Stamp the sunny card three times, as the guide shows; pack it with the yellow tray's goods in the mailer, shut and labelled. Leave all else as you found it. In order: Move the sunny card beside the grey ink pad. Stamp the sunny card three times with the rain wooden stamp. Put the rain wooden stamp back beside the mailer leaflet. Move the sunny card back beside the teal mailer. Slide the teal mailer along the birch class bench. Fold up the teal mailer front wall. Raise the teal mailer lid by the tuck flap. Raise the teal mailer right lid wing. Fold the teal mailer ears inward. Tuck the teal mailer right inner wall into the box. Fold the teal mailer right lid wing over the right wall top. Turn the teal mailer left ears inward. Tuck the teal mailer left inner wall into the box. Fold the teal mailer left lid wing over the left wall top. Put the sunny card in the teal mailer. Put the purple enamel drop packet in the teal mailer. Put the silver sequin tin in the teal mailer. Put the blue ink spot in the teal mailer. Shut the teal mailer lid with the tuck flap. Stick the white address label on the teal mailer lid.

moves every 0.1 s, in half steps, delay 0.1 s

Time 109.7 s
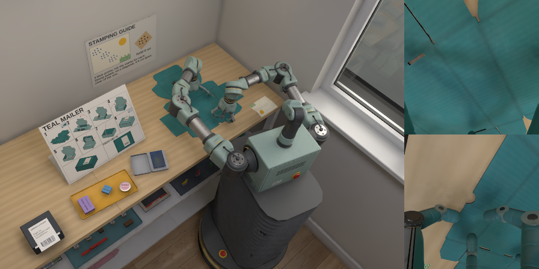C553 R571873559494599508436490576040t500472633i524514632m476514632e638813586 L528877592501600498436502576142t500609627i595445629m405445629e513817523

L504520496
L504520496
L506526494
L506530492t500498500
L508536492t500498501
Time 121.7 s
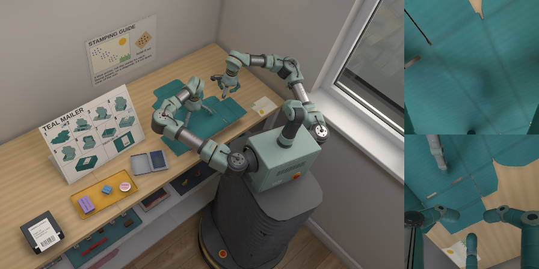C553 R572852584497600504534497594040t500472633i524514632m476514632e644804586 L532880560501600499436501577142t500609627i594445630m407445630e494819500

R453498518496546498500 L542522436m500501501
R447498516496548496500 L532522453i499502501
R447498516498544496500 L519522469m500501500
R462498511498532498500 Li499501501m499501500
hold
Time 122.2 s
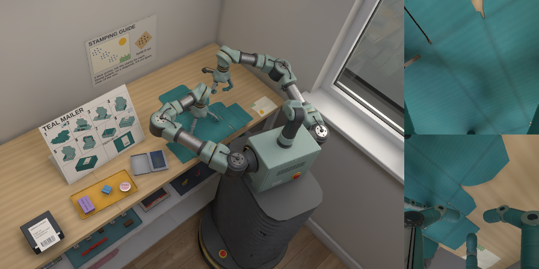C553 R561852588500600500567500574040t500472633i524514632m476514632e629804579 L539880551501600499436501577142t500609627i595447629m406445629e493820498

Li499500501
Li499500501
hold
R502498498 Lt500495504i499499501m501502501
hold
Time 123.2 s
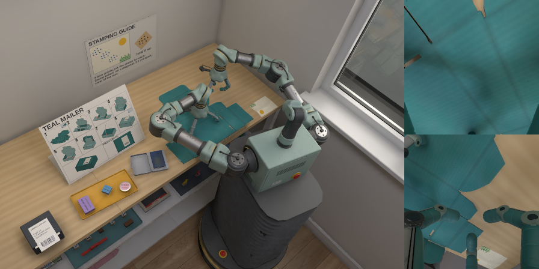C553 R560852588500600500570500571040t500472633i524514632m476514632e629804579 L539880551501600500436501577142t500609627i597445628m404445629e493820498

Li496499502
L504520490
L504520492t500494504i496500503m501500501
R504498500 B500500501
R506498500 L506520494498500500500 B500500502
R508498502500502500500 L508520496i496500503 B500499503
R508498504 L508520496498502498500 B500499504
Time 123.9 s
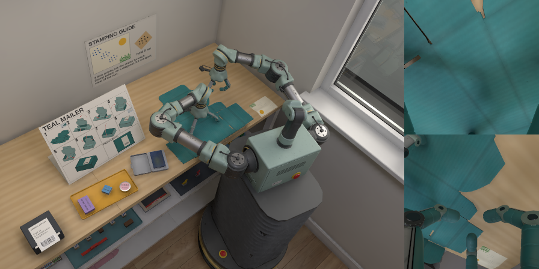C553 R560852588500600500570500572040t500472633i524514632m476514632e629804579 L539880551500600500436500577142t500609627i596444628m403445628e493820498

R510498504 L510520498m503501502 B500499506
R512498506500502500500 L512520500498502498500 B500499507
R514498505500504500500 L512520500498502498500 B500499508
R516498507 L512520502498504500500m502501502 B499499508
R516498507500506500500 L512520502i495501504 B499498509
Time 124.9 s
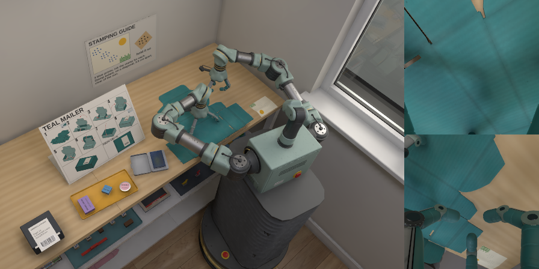C553 R559852588500600500570500572040t500472633i524514632m476514632e629804583 L539880551501600500436501577142t500609627i596445628m404445628e495820495

R526498513500508500500 L518520511498506498500m504500503 B499498516
R526498513500508500500e520510513 L518520511498506498500 B500497517
R529498515500508500500 L518520513498506498500 B499497518
R531498515500508500500 L520520513498506498500t500495504m505500503 B500497518
R531498517500508500500 L521520515498508498500 B499497519
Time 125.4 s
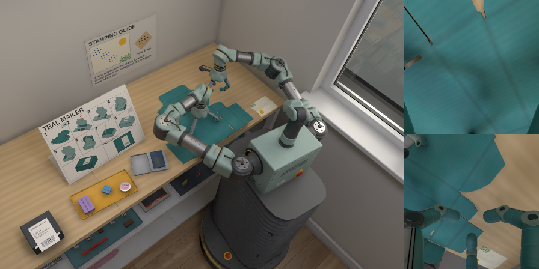C553 R559852588500600500570500572040t500472633i524514632m476514632e629805586 L539880550500600499436501577142t500609627i596445628m403445628e498819493

R531498517500510500500 L521520515498508498500 B500497520
R533498519500510500500 L521520517498508498500 B499497521
R535498519500510500500 L523520517498508500500 B499497522
R535498519500510500500 L523520517498510500500t500495504 B499496522
R535498517500510500500 L523520519498510500500 B500496523
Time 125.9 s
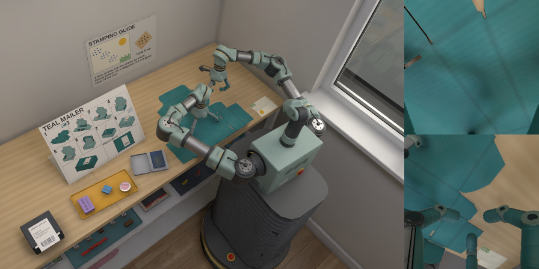C553 R559852588500600500570500572040t500472633i524514632m476514632e629806590 L539880550501600499436501577142t500609627i596445628m404445628e501819491

R537498521500510500500 L523520521498510498500i495500504m505500503 B500496523
R537500521500510500500 L525520523498510500500 B499496524
R539498521500512500500 L523520521498510500500 B499496525
R539498521500512500500 L525520523498510500500i494501504 B499496525
R539498523500512498500 L525520523498510498500 B500496526
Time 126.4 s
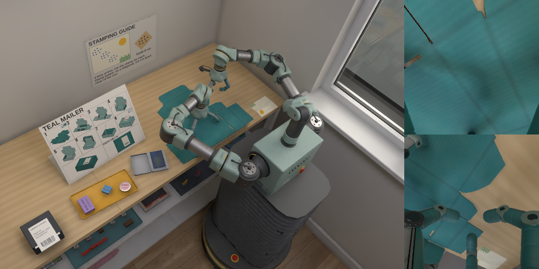C553 R559852588499600500569500572040t500472633i524514632m476514632e629806595 L539880550501600500436501577142t500609627i596445628m405445629e505819488

R539498523500512498500 L525520523498512500500 B499496526
R539498523500512498500 L525522525498512500500 B499496526
R541498521500512500500e537512519 L525520525498510500500 B499496526
R541498523500512500500 L525522525498510498500i495500503m504499503 B500496527
R541500523500512500500 L525522525498512498500 B499496527
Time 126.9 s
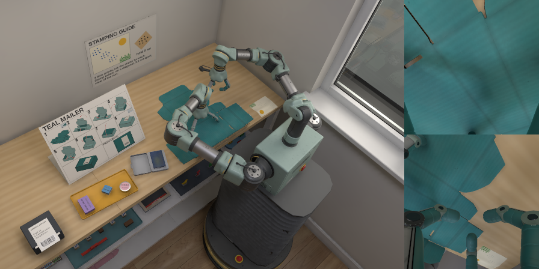C553 R559852588500600500569500572040t500472633i524514632m476514632e627807601 L539880550501600499436501577142t500609627i595446629m404445629e511818485

R541498525500512500500 L525520525500512498500i495499503 B499495527
R541498523500512500500 L527520525500510498500 B499495527
R543496522500512500500 L527520525498510498500i496500503m506500504 B500496528
R541498523500512500500 L527520527498510498500i496500503 B499496528
R541498521500512500500 L527520525500510498500m506501504 B499496528
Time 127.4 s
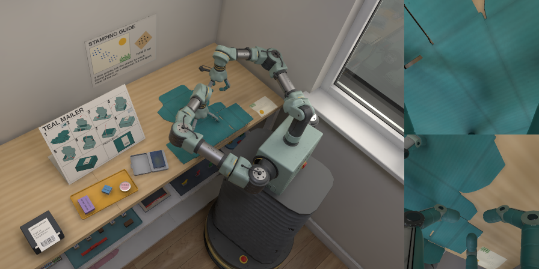C553 R559852588500600500569501572040t500472633i524514632m476514632e626808605 L539880550500600499436501577142t500609627i595445629m403444628e516817484

R541498523500512500500 L527520525500510498500 B499495527
R543498522500512498500 L525520525498510498500i496501503m506501504 B500496527
R541498523500512498500 L525520525498510498500i496501503m506501504 B499496527
R541498523500512498500 L525520525498510498500 B499496527
R539498521502512500500 L523520523498510498500m506501504 B499495526
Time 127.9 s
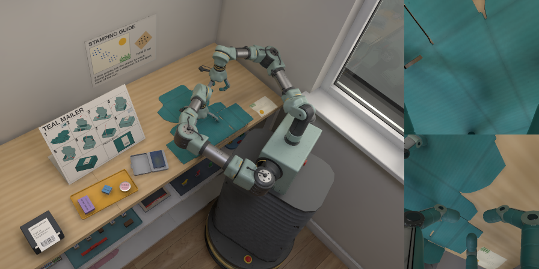C553 R559852588500600500569500573040t500472633i524514632m476514632e624809609 L539880550500600499436501577142t500609627i595444629m404444628e521817482

R541498521502512500500 L523520525498510500500 B500496526
R539500523500512500500 L523520525498510500500 B500496526
R539498523500512500500 L523520525498510500500 B499496526
R537498521500512500500 L521520523498510498500i497501503 B499496525
R539496521500512500500 L521520523498510500500 B499496525
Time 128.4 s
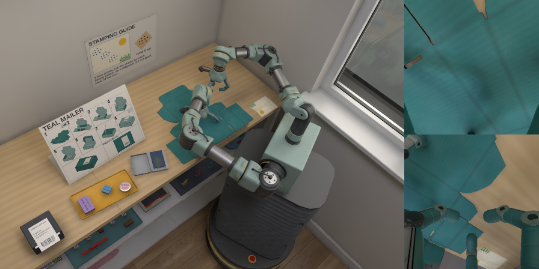C553 R559852588500600500569500572040t500472633i524514632m476514632e622810613 L539880550501600499436501577142t500609627i595444629m405445629e527817480

R537496519500512498500 L521520521498510500500 B500496524
R535498519500510498500e528512513 L521520521498510500500m505501503 B499496524
R535498519500510498500e528512513 L519520519498508498500 B499496523
R533498519500510500500 L519520519498508500500i496502503 B499497522
R533498519500510500500 L519520517498508500500m504501503 B500497521
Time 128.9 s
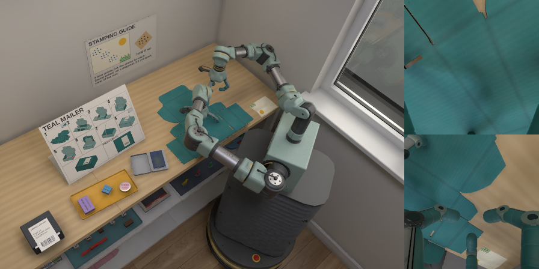C553 R559852588500600500569500572040t500472633i524514632m476514632e620811617 L539880550501600500436501577142t500609627i596444628m405445629e532817479

R531498517500510500500 L517520517498508500500 B500497521
R529498515500508500500 L517520517498508500500 B500496521
R531498517500508500500 L517520517498508500500 B499497520
R529498515500508500500 L515520515500506498500 B499497518
R527498515502508500500 L514520513500506498500 B499497517
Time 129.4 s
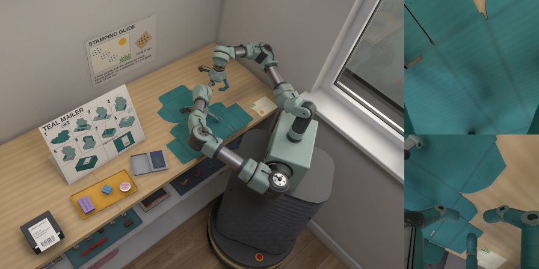C553 R558852588500600500569501573040t500472633i524514632m476514632e618812620 L539880549500600499436501577142t500609627i595445629m404445628e536817479

R524498513502508500500 L514520513498506498500 B500497517
R524498513500508500500 L514520513498506500500i498502502 B500498516
R522498511500508498500 L512520512500506498500 B500498515
R520498509500506498500 L510520510500504498500t500494504 B499498514
R520498509500506500500 L510520510498504498500 B499498513
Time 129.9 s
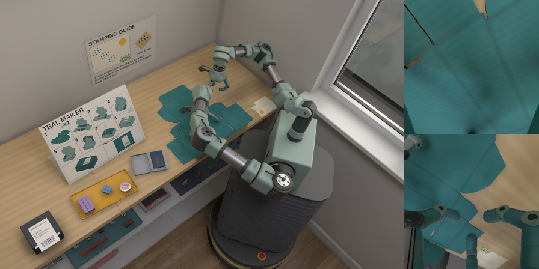C553 R559852588500600500569500572040t500472633i524514632m476514632e617813622 L539880549500600499436501577142t500609627i595445629m404445628e540817479

R518498509500506500500 L510520508498504500500 B500498512
R516498509 L508520506 B500498511
R514498507500504500500 L508520504500504498500 B500498510
R514498507500504500500 L506520504 B499499509
R514496505500504500500 L506520502498502498500t500495504 B500499508
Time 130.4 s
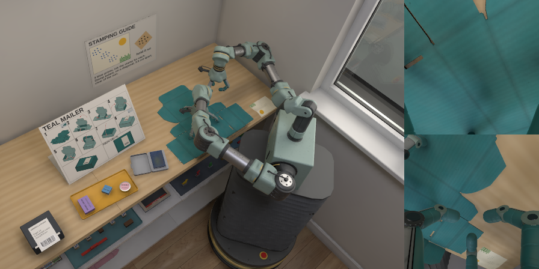C553 R558852588500600500569500573040t500472633i524514632m476514632e615813623 L539880549500600499436501577142t500609627i595445629m404444628e542817479

R510498504 L504520500i498502502 B500499507
R508498502500502500500 L504520498498502498500 B500499505
R506500502500502500500 L502520498 B500499504
R504498502 L502520496i499502502m505502504 B500499503
R502498500 B500500503
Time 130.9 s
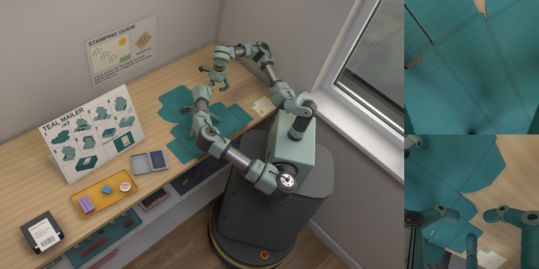C553 R559852588500600500569500572040t500472633i524514632m476514632e615814624 L539880549500600499436501577142t500609627i595445629m404445628e544817480

R502498500 L500520494
hold
hold
Li497502503
hold
hold
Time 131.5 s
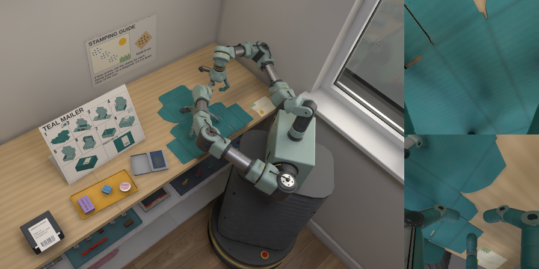C553 R559852588500600500569500573040t500472633i524514632m476514632e615814624 L539880549501600499436501577142t500609627i596445628m405445628e544817479

R474508509500526498500 L500502498500500500500
R449518522498552496500 L498508500
R427528533498574496500 L498514500
R425528535498578496500 L496520500
R427528535498580496500 L496522500i497503503m503503503
R425528533498578496500 L496526500
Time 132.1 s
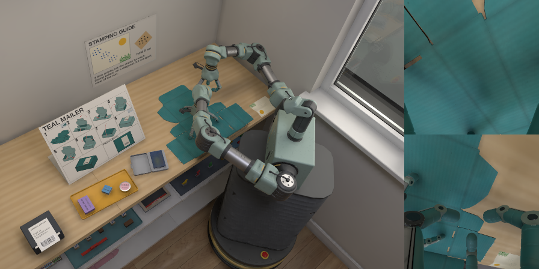C553 R548856592502600498590499544040t500472633i524514632m476514632e608816622 L538880550501600500436500577142t500608628i596444628m405444629e544817480

R423530535498578494500 L496532500t500496503i496504504
R423530535500578494500 L494536502t500497503m503504504
R423532535500578494500 L494540502m503505504
R423530535502578494500 L494544502i496505504
R423532537502578492500 Li496506505m503507505
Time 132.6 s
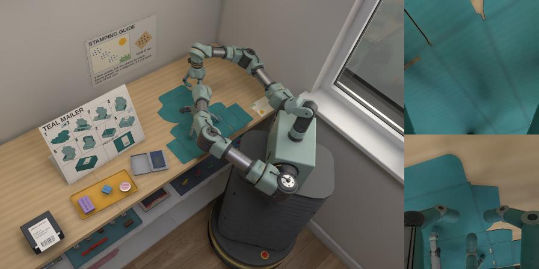C553 R532862599504600495599495485040t500472633i524514632m476514632e596820616 L538880550500600500436500577142t500608628i596443627m404442627e545817480

R421530537502578492500 Lt500498503
R423532537502576492500 Li496507505
R425530535502572494500 Lm504508506
R449522526502552496500 Lt500498502i495508506
R472512513 Lm504509506
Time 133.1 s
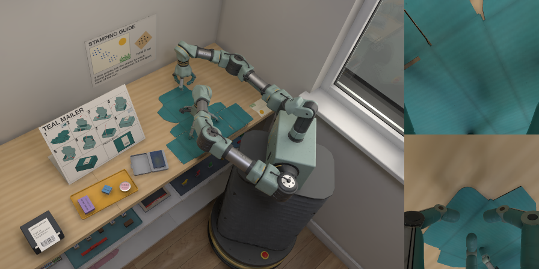C553 R515870607507599492570489430040t500472633i524514632m476514632e577822601 L538880550500600500436499577142t500608628i596443627m404443627e545817481

R492502506 Li495509506
Lm504510506
Lt500498502i495510506
Lt500498502m504510506
L494544504t500498502i495510506
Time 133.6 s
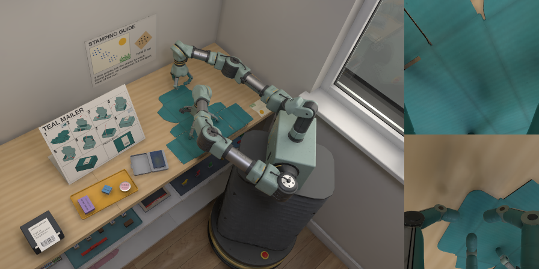C553 R513870608507599492565490425040t500472633i524514632m476514632e577822600 L538880550500600500436500577142t500609627i596444628m404444628e545817481

R496502502 Lm504510506
R494504504 Li495510506
Lm505511506
Li494510506
Li494510507
Lm504511506
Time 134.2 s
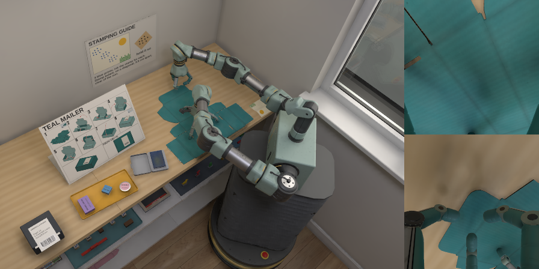C553 R512870608506599492565490425040t500472633i524514632m476514632e576822599 L538880550501600500436501577142t500609627i596444628m405444628e545817481

Li494510507
R498508502
R496530506500502498500
R494550508 Li493510507
R496550508
R498534504
R504516498
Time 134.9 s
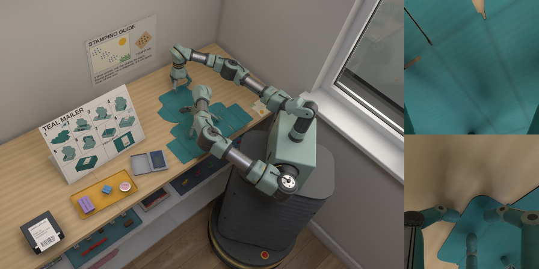C553 R512877609507599492565489425040t500472633i524514632m476514632e575826599 L538880550500600500436501577142t500609627i596444628m404444628e545817481

R508506492 Li493511507m504511506
R512502488
R514502488 Li493511508
R510502490
R508502492 Lm504512507
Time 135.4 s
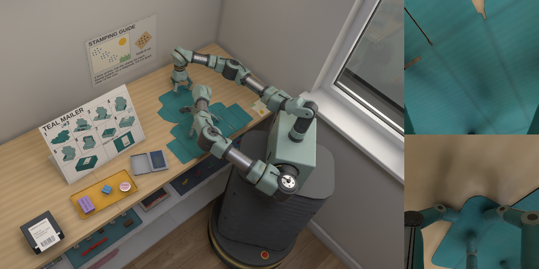C553 R514878607507600493565490425042t500469634i524514632m476514632e579828603 L538880550500600500436501577142t500609627i596444628m404445628e545817481

R504502494t500505498
R504500496t500507497 Li492511508
R502498496t500509497 Lm505512507
R502496496t500510496 Li492512508
R502496496t500511496
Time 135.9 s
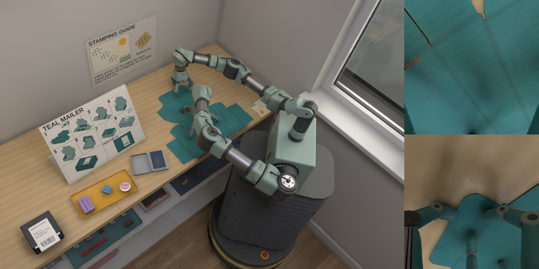C553 R514878606507600493565490425044t500466634i524514632m476514632e579828603 L538880550500600500436500577142t500609627i596444628m404444628e545817481

Rt500512495
Rt500513495 Li492512508m505513507
Rt500514494 Lm506513507
Rt500515494
Rt500516493
R508502492e502510504 Li492513508m505513507
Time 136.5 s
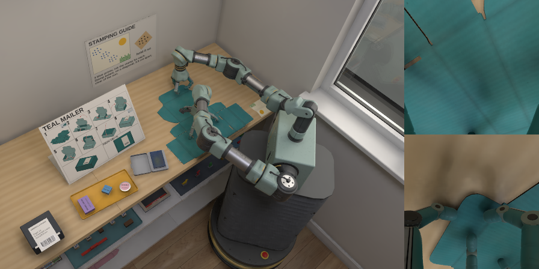C553 R514877607506600493565490425043t500467635i524514632m476514632e579827603 L538880550501600500436501577142t500609627i596444628m404445628e545817481

R510500488t500517492 Li492513509
R509498486t500517491
R510494488t500519490
R508492488
R510490488t500521488 Li491513509
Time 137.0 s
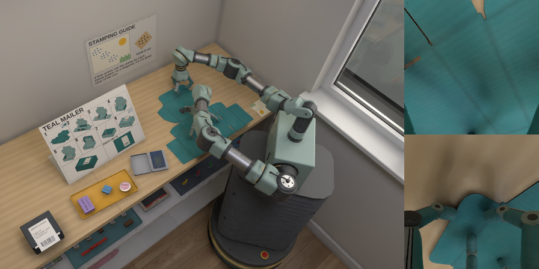C553 R514876606506600493565491425044t500466635i524514632m476514632e580828604 L538880550501600500436501577142t500609627i596444628m404445628e545817481

R509490486494500496500t500522488
R509488486t500522487
R511486484t500523486
R511484482
R511482482t500524485
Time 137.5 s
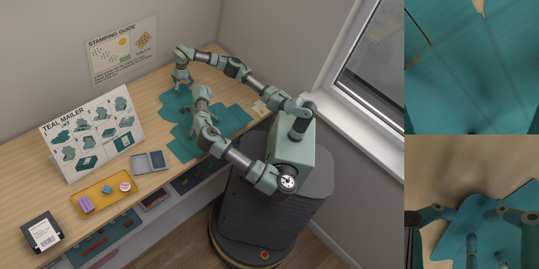C553 R515873606506600493565491425043t500468634i524514632m476514632e580826604 L538880550500600500436501577142t500609627i596444628m404445628e545817481

R513484482494500494500 Li490513509
R513488480
R511490484 Li490513509
R508484490t500489509 Lt500498503
R508484492498500498500t500484511
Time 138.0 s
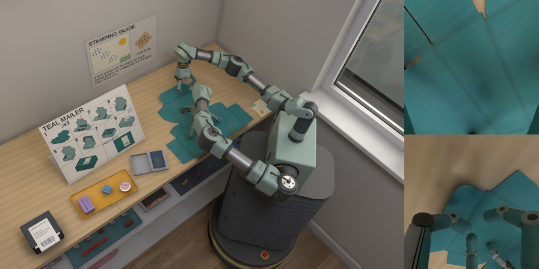C553 R518868602508599491565488425029t500489621i524514632m476514632e582823605 L539880550501600499436501577142t500610627i596445629m404445628e545817481

R506492494t500483511
R502496498 Li491512509m506512507
Lt500496503
Lm506511507
hold
Lt500496503m506511507
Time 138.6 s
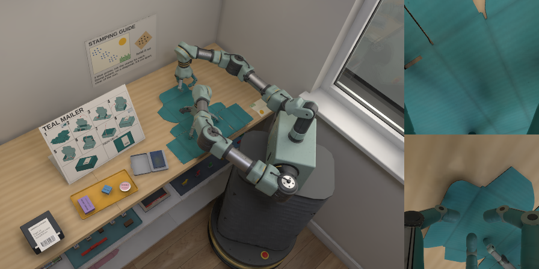C553 R519866601509599490565487425040t500472632i524514632m476514632e582822605 L539880550501600499436501577142t500609627i596445628m404445628e545817481

Li490512509
R485510519
R464522543504500504500
R456538552 Li490512509m506511507
R466550543
R483548521
